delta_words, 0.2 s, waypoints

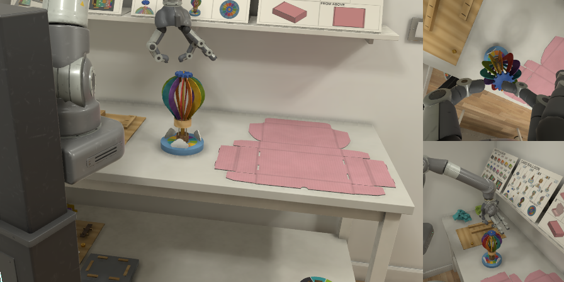R -106 365 1437, 3 100 1, 94 -3 33, 31, tips 0 -29 157, 30 124 157, 0 26 160, -30 125 157. Base. Camera 666, 2 41 91, 100 -5 0

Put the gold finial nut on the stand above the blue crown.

R left 138 down 90 away 8 tipnear 1 ccw 20 tipright 4 close 2t500500501i500501500m500500500r500500499 B500500500
